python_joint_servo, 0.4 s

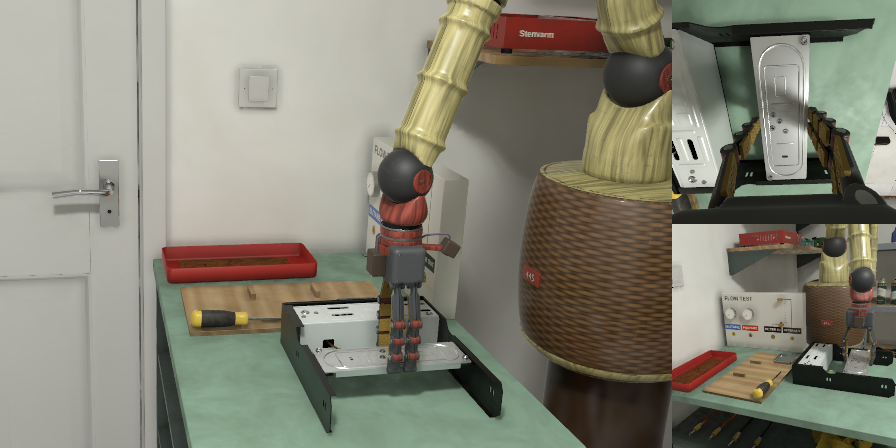R joints -21 30 42 85 0 24 20, 540 194 72, 0 0 -100, -1 100 0, 75. Torso joints 418. Camera 976 1344 620, -27 -92 -27, -96 26 5
arm.servo_j([-0.361, 0.516, 0.732, 1.480, 0.005, 0.412, 0.349])
arm.gripper.move(0.075)
torso.move(0.418)

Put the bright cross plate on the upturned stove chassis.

arm.servo_j([-0.361, 0.526, 0.735, 1.474, 0.006, 0.406, 0.353])
arm.gripper.move(0.094)
